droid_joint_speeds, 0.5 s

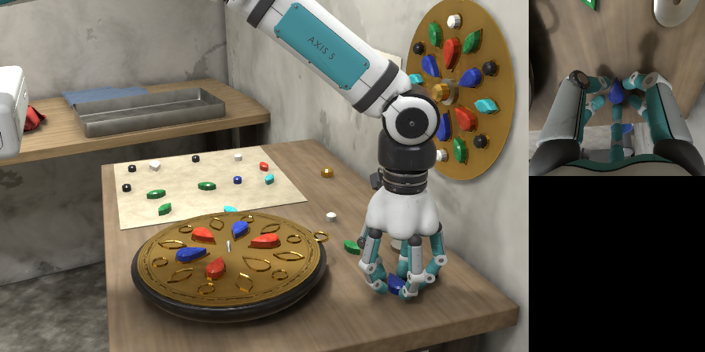R joints 28 67 62 0 51 36, 660 -323 15, 0 0 -100, 44 -90 0, 40, tips 0 -28 146, 26 -8 146, 16 22 147, -16 23 147, -26 -9 147. Torso joints 748. Base. Camera 258 -916 470, 30 88 -38, 94 -33 -3

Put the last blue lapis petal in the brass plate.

[0.00, 0.01, -0.01, 0.00, 0.00, 0.00, 0.85, 0.000, 0.008, 0.001, -0.013, 0.003, 0.002, -0.009, -0.012, 0.000, 0.006, -0.010, 0.000, 0.016, 0.006, 0.000, 0.000, 0.000, 0.000, 0.000]
